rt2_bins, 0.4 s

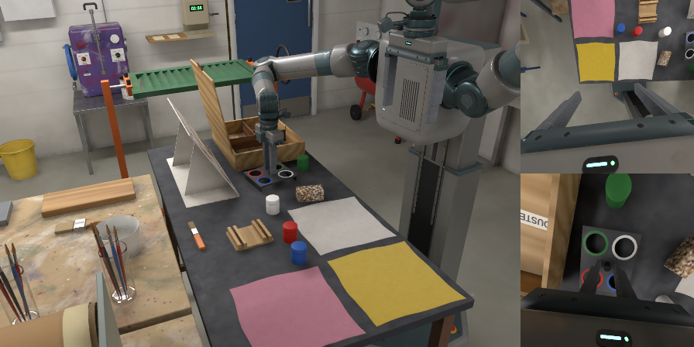R 443 -300 47, 0 0 -100, -5 100 0, 30. L 369 273 441, 0 0 -100, 0 -100 0, 128. Base. Camera 1091 976 791, -38 -80 -47, -89 45 -4

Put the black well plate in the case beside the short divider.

0 127 128 125 128 128 128 195 128 128 128 128 128 128 0 128 128 128
